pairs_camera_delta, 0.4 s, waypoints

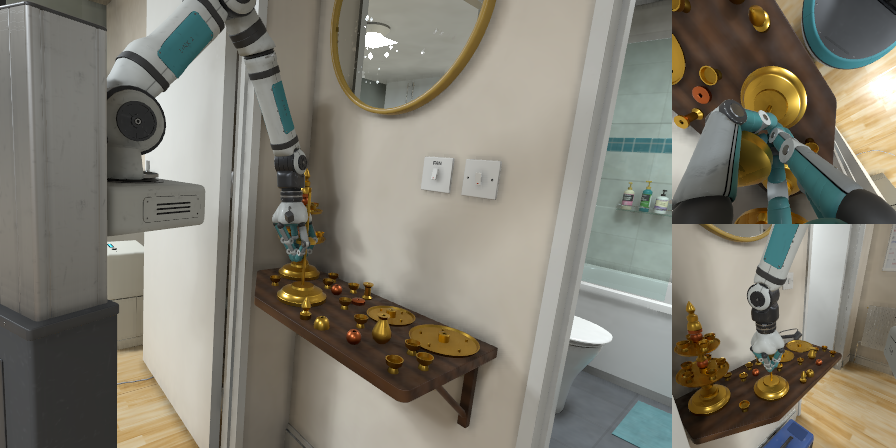R -117 88 1078, 1 99 12, -62 -9 78, 12, tips 0 -27 142, -4 -13 146, -1 -3 146, -11 -6 147, -23 -11 141. Base. Camera 384, 9 -98 -16

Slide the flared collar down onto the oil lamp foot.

position x=-5 y=+54 z=+8 rotation rx=+0.2 ry=+0.0 rz=+0.3 grip=+23 thumb thumb_x=+0 thumb_y=+4 thumb_z=-1 index index_x=-21 index_y=+21 index_z=-17 middle middle_x=-14 middle_y=-18 middle_z=-16 ring ring_x=+27 ring_y=-15 ring_z=-18 little little_x=+7 little_y=-1 little_z=-2 | base forward=+0 left=+0 turn_left=+0.0
